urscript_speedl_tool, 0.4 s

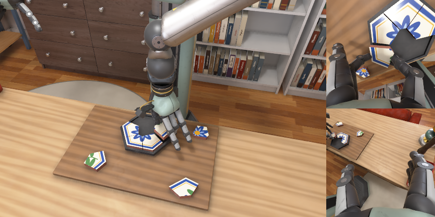R -487 423 797, 20 64 -74, -97 0 -26, 126, tips 0 -75 145, 23 74 147, 0 74 147, -23 74 147. L 3 627 554, 4 100 -4, -63 6 77, 44, tips 0 34 145, 23 -88 140, 0 -28 146, -23 -88 140. Base. Camera 693, 0 70 71, 100 0 0

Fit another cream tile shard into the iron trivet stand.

speedl(in_tool([0.000, -0.001, 0.000, 0.00, 0.00, 0.00]), a=5) # right
rq_move(0) # right
set_thumb([0.000, 0.000, 0.000]) # right
set_index([0.000, 0.000, 0.000]) # right
set_middle([0.000, 0.000, 0.000]) # right
set_ring([0.000, 0.000, 0.000]) # right
speedl(in_tool([0.000, 0.005, 0.009, 0.00, 0.00, 0.07]), a=5) # left
rq_move(195) # left
set_thumb([0.000, 0.000, 0.000]) # left
set_index([0.000, 0.000, 0.000]) # left
set_middle([0.000, 0.000, 0.000]) # left
set_ring([0.000, 0.000, 0.000]) # left
set_base([0.000, 0.000, 0.000])
